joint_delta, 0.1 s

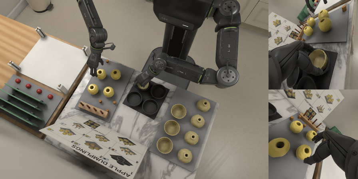R joints 112 71 -123 121 56 -54 63, 501 -289 96, 0 0 -100, 100 0 0, 64, tips 13 1 104, 20 78 106, 5 78 105, -8 34 56, -17 32 50. L joints 73 26 -89 114 44 -67 54, 452 -46 47, 0 0 -100, -77 64 0, 65, tips 13 0 104, 20 -76 106, 5 -77 105, -9 -35 50, -18 -34 45. Torso joints 652. Base. Camera 839 145 1017, -31 -20 -93, -44 90 -5

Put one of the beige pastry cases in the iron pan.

R500500500500500500500499t500500500i500500500m500500500r500500500l500500499 L497499499498496502500485t500496500i500504500m500501500r500500501l500500500 B500500500
